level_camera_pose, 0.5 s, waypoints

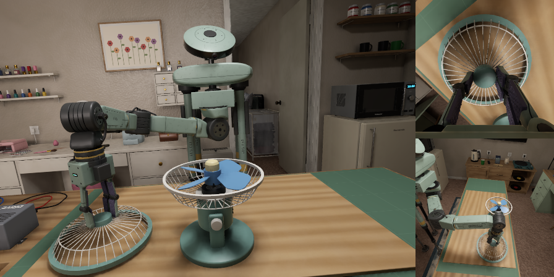R -287 284 508, 0 100 0, 50 0 87, 45. Base. Camera 366, -1 21 98, 100 6 0
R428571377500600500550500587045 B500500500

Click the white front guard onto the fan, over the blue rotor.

R430532377497600494547507588028
